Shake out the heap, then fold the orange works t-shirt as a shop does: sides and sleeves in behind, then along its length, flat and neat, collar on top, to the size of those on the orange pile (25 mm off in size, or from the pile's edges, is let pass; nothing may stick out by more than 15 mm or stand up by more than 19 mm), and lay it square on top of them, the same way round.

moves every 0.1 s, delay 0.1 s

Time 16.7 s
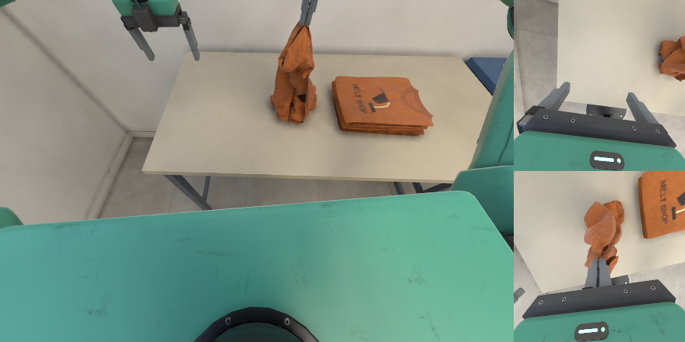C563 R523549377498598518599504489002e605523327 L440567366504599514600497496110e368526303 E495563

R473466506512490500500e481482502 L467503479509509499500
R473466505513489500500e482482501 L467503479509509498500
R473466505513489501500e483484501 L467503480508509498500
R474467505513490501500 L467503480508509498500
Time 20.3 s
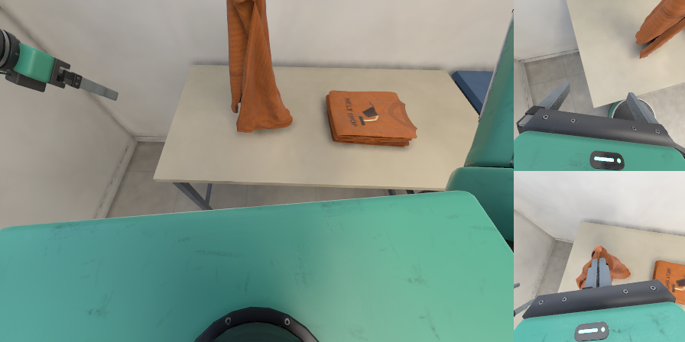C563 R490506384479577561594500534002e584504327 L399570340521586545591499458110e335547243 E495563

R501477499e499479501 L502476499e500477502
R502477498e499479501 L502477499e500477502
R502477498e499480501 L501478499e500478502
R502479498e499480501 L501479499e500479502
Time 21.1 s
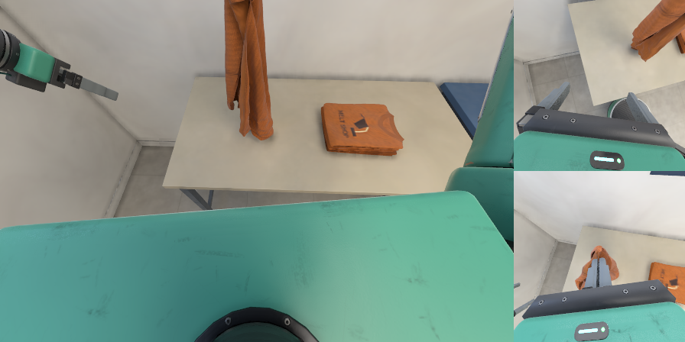C563 R490506385478577561594500534002e583504327 L399570341521586545591499458110e335547243 E495563

R502476498e499479500 L502476499e500477502
R502479499e499481501 L502479499e500480503
R501480499e499481502 L501479499e500479502
R501477499e499479501 L501478499e500478502
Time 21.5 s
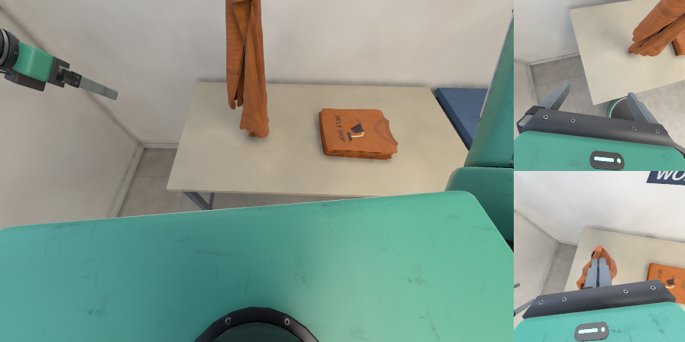C563 R490506385479577561594500534002e583503327 L399569340522586545591500458110e335547243 E495563

R502476498e499478500 L501476499e500477502
R502478498e499480501 L501478498e500479502
R502478498e499480501 L501478498e500478502
R502477498e499480501 L502478499e500478503
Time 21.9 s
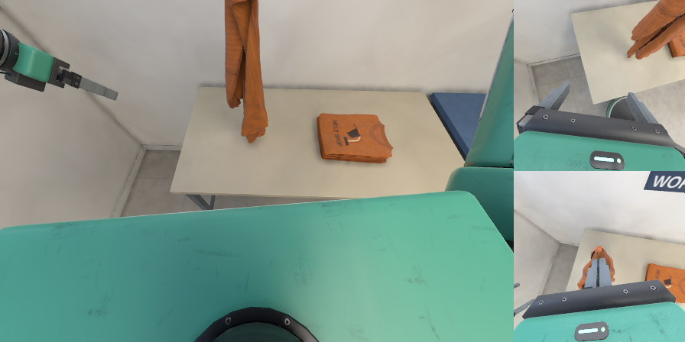C563 R490506385479577561594500534002e584503327 L399570340522586545591499458110e335547243 E495563

R502477498e499480501 L502477499e500478503
R502477499e499480501 L501478499e500478502
R501478499e499479501 L501478498e500478502
R501478498e499479501 L501478498e500478502
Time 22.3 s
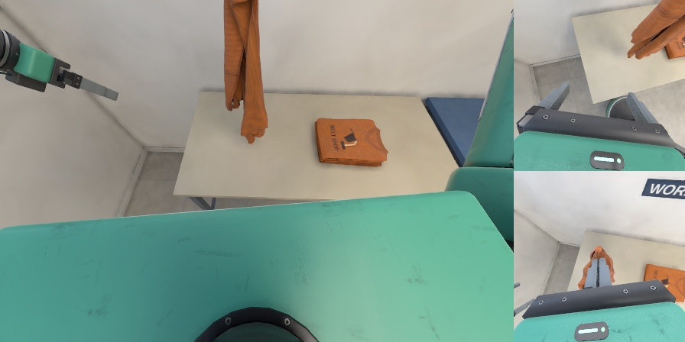C563 R490506385478577561594500534002e584503327 L399570340522586545591499458110e335547243 E495563

R501480498e500480502 L502480498e500478502
R502484498e501483502 L502484499e500480502
R502488499e500488501 L502488499e500485502
R502492499e499495501 L501493499e500493502
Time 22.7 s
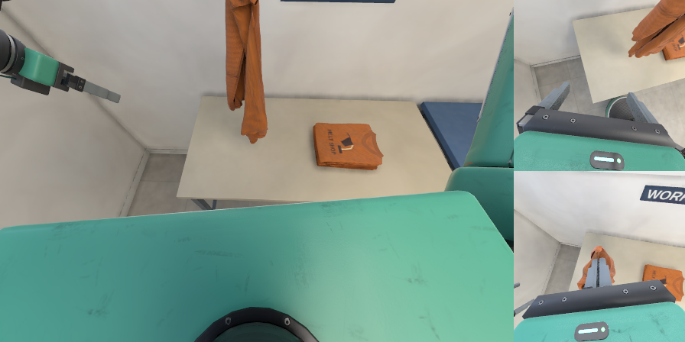C563 R490508384479577561594500534002e584504327 L399572340522586545591499458110e335547242 E495563

hold
hold
hold
R502498498
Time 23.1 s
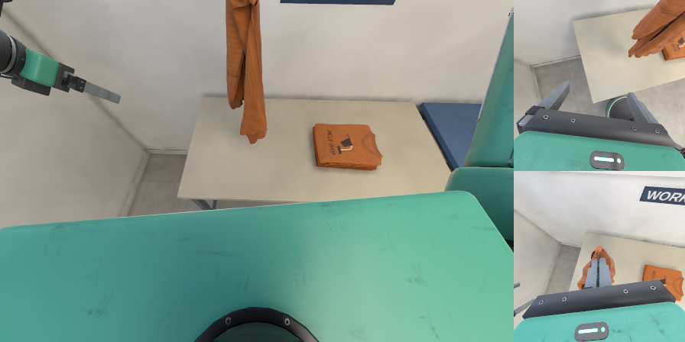C563 R490508385479577560594500534002e584503327 L399572340522586545591499458110e335546242 E495563

hold
E501494
E503473
E506442
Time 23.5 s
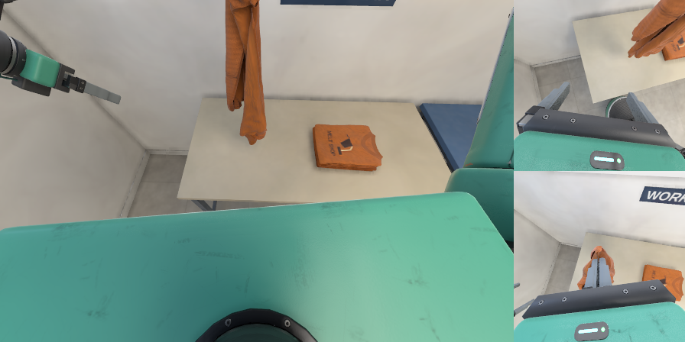C562 R491508384479577561594500534002e584503327 L399572340522586545591500458110e335546242 E495562

E508414
E510399
E509407
E506435
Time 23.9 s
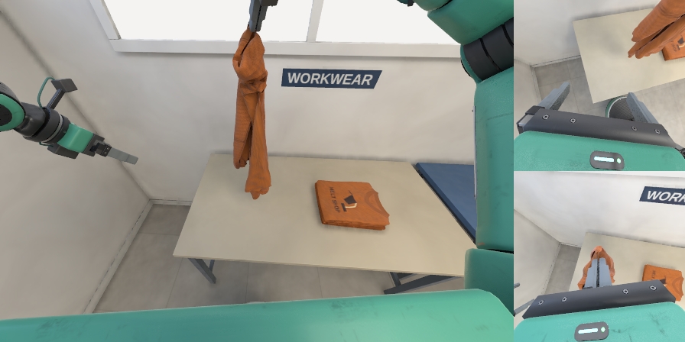C543 R496515379481577561595500530002e588510318 L403578339523586545589499454110e336553243 E497543

hold
hold
hold
hold
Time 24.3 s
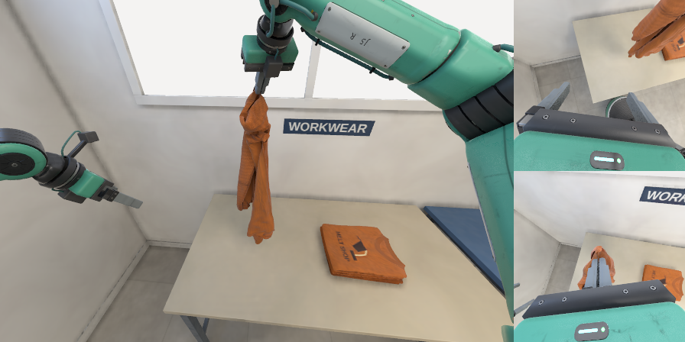C533 R499518378482577562596500528002e589513315 L405582339524586544588499453110e336556244 E498533

hold
hold
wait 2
R502469498
R501440498
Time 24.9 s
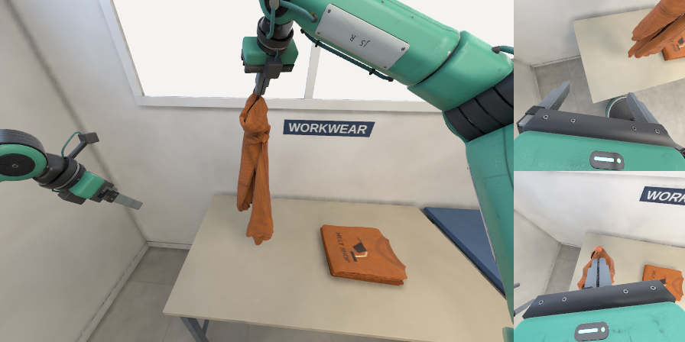C533 R499518378482577562596500528002e589513315 L405582339524586544588500453110e336556244 E498533

R500425496
R500431496
R501456497 L501498498
R503491500
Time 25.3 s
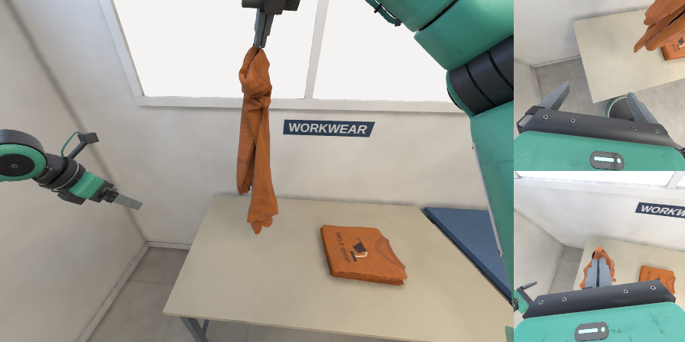C533 R499490377482577561596500529002e579502310 L405582339524586544588499453110e336557245 E498533

R504546502
R505593502
R505606500
R503562498
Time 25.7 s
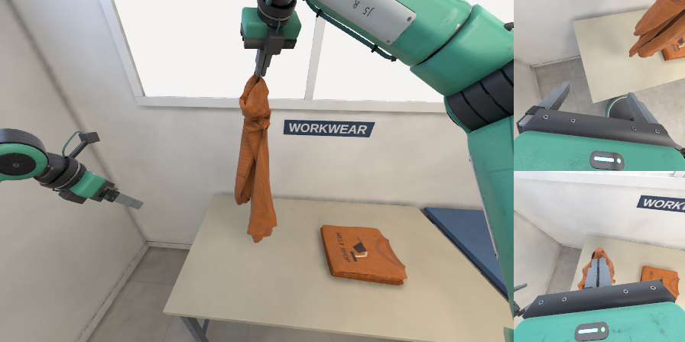C533 R499513378482576562596499528002e586509314 L406582339524586544588499453110e336556245 E498533

R500506495
R498440494
R498397495
R499400496
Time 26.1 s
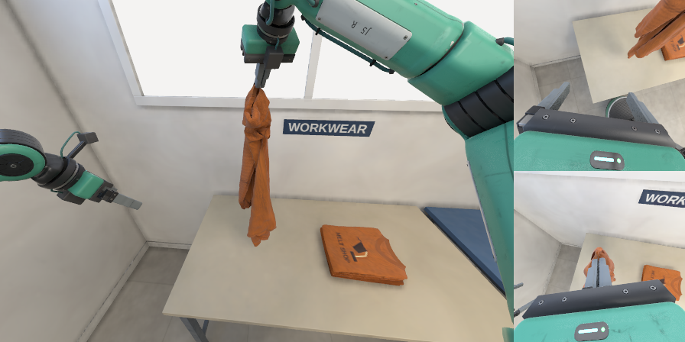C533 R499508377482577561596500529002e587512314 L405582338524586544588500453110e335557244 E498533

R501445498
R504506501
R506568504
R506607503e542549521
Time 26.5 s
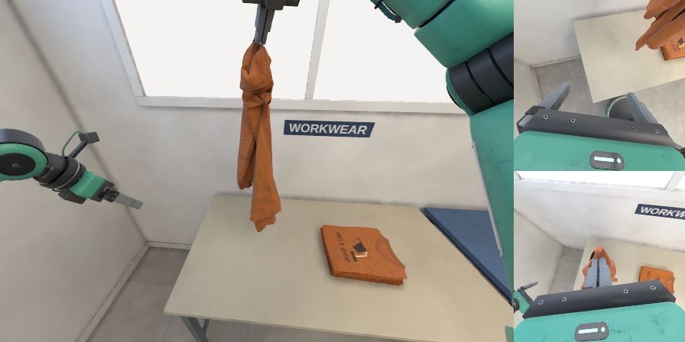C533 R499494378482576562596499528002e579501311 L406582339524586544588499453110e337556246 E498533

R504590499e531540515
R501543495e512519507
R498477494e491491498
R497420495e471466488
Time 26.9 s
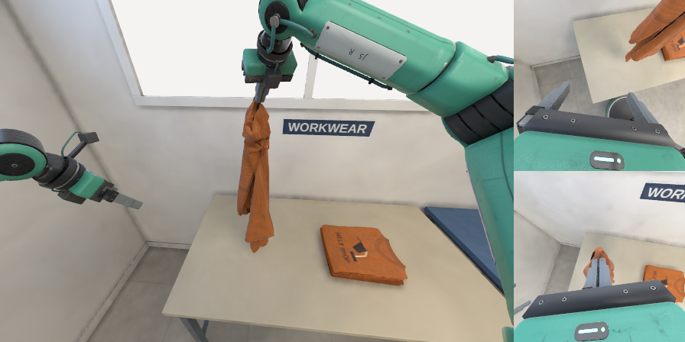C533 R499523377482577562596500528002e590516315 L405582338524587544588500453110e335556244 E498533

R498389496e455451480
R500416497
R503468499
R505534503
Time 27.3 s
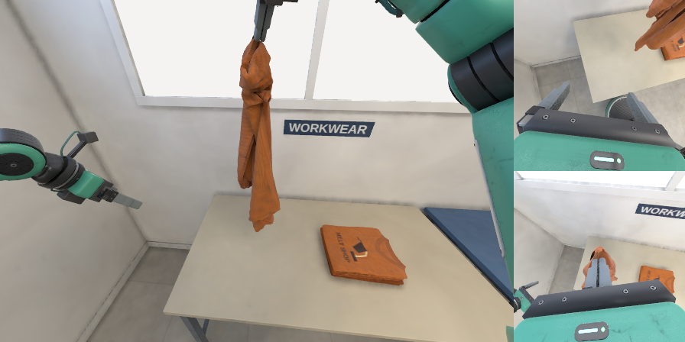C533 R499488377482577561596500529002e578500310 L406581339524586544588499453110e337557245 E498533

R506586503
R505609501
R503573498
R500523495
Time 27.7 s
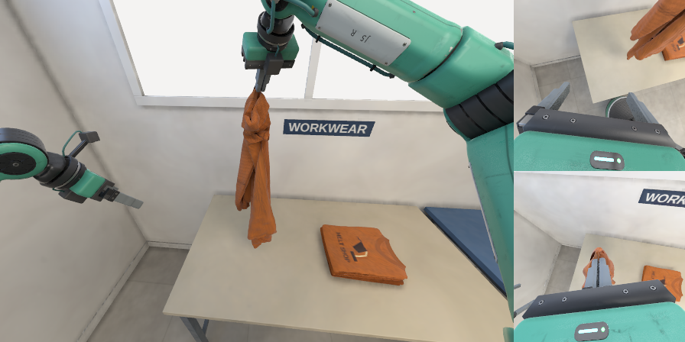C533 R499521378482576562596500528002e588513314 L406581339524587544588500453110e335556245 E498533

R498490493
R498480494
R501484498
R503493501
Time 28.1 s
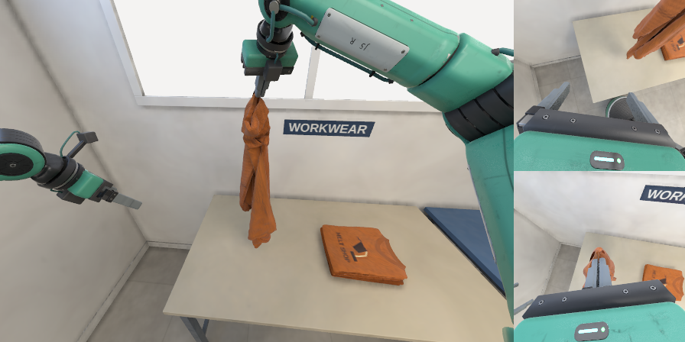C533 R499519377482577562596499528002e590514316 L405581339524586544588499453110e336557245 E498533

hold
hold
hold
hold
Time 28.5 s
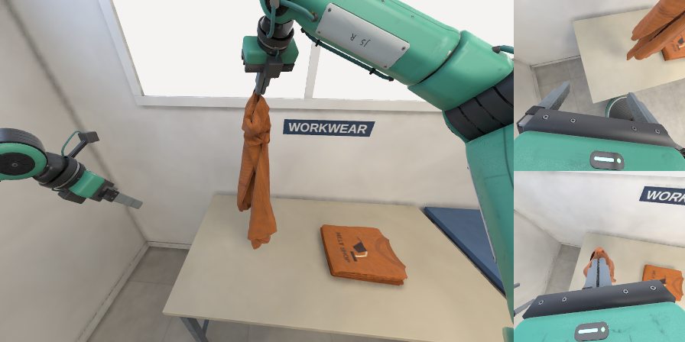C533 R499518378482577562596500528002e589513315 L405581339524587544588500453110e335556244 E498533

R500497496
R500498496
hold
hold
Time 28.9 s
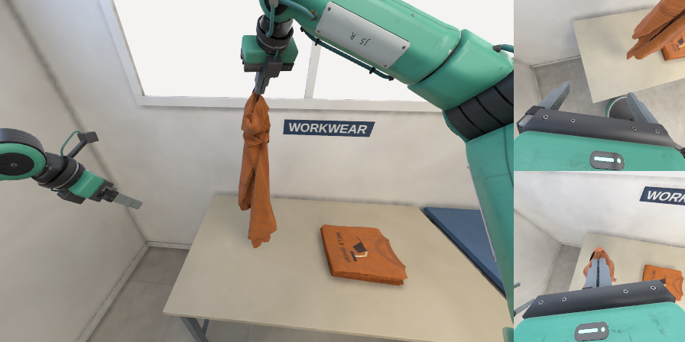C533 R499518377482577562596500528002e589513315 L405581339524586544588499453110e336556245 E498533

hold
hold
R502498498
hold
hold
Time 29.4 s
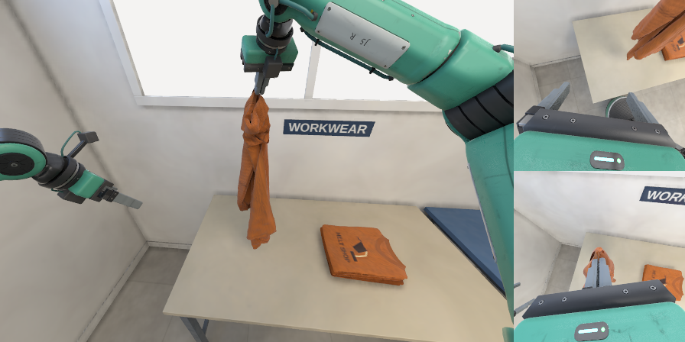C533 R499518377482577562596500528002e589513315 L405581339524586544588499453110e336556245 E498533

hold
hold
hold
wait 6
L509504502503500499497
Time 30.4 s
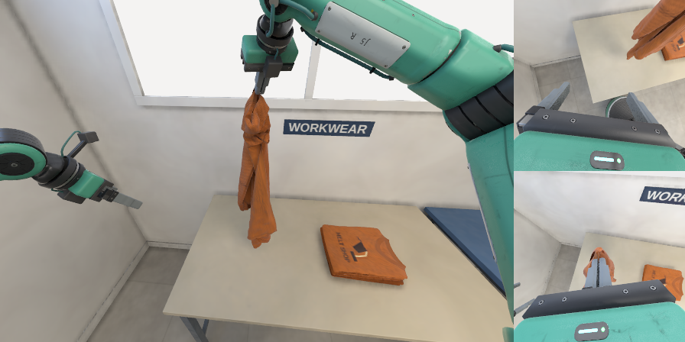C533 R499518377482577562596500528002e589513315 L405581339524586544588499453110e336556245 E498533

L518510507506500498491
L527516513509499496500
L532519516512498494493
L536520517513498494500
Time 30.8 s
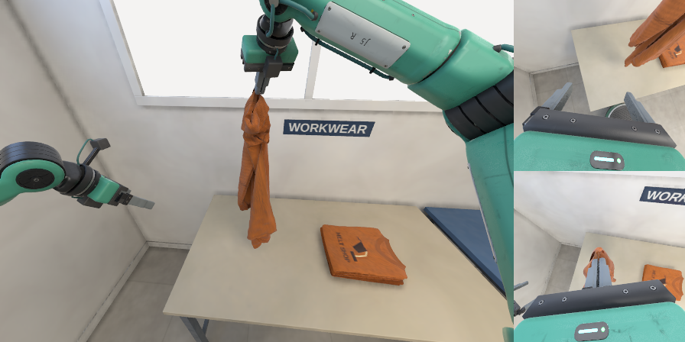C533 R499518377482577562596500528002e589513315 L413587343527581552589500454094e336557247 E498533

L536520516513498494493
L537519516514498493500e505503522
Re500501501 L536517515514498493494e506506524
Re499500501 L536515513514498493500e507510526
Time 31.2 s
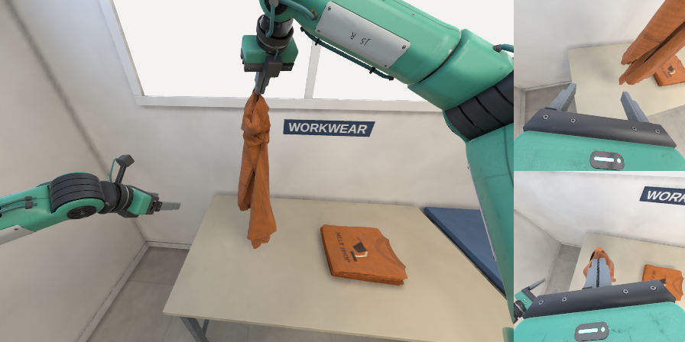C533 R499518377482577562596500528002e589513315 L427595350532567567590501457081e338559254 E498533

L535514512514498493493
L534512511515499493500
L534510510514498493494
L534508509514498494500
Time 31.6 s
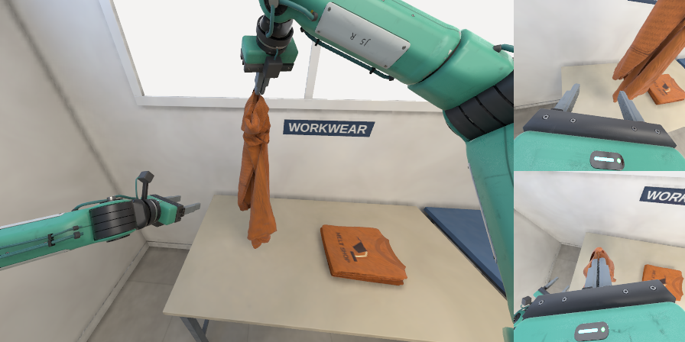C533 R499518377482577562596500528002e589513315 L441601356536549580591500459068e341565265 E498533

L535506508513497495494
L538505507513496495500e526532538
L541505507512494496493
L542505508512494496500
